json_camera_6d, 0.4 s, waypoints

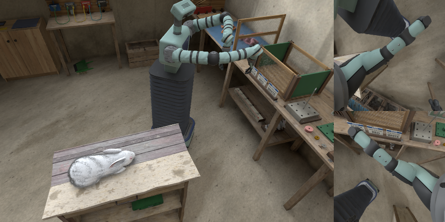R 572 -325 1608, -57 21 79, 75 53 40, 73, tips 103 3 28, 18 88 105, 3 89 105. L 470 -351 1636, 57 79 21, 75 -40 -53, 74, tips 103 -3 28, 18 -89 104, 3 -89 105. Base. Camera 1241, 0 -71 -71
{"right": {"position": [0.572, -0.325, 1.608], "rotation": [0.334, -0.825, 0.456, 0.749, 0.526, 0.403], "gripper": 0.073, "thumb": [0.103, 0.003, 0.028], "index": [0.018, 0.088, 0.105], "middle": [0.003, 0.089, 0.105]}, "left": {"position": [0.470, -0.351, 1.636], "rotation": [0.336, -0.460, 0.822, 0.747, -0.401, -0.530], "gripper": 0.074, "thumb": [0.103, -0.003, 0.028], "index": [0.018, -0.089, 0.104], "middle": [0.003, -0.089, 0.105]}, "base": [0.000, 0.000, 0.000]}

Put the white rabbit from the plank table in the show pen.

{"right": {"position": [0.572, -0.326, 1.609], "rotation": [0.331, -0.823, 0.461, 0.749, 0.527, 0.402], "gripper": 0.074, "thumb": [0.103, 0.003, 0.028], "index": [0.018, 0.090, 0.104], "middle": [0.003, 0.090, 0.105]}, "left": {"position": [0.471, -0.352, 1.637], "rotation": [0.336, -0.457, 0.824, 0.748, -0.402, -0.528], "gripper": 0.074, "thumb": [0.103, -0.003, 0.028], "index": [0.018, -0.089, 0.104], "middle": [0.003, -0.089, 0.105]}, "base": [-0.086, -0.048, -0.153]}
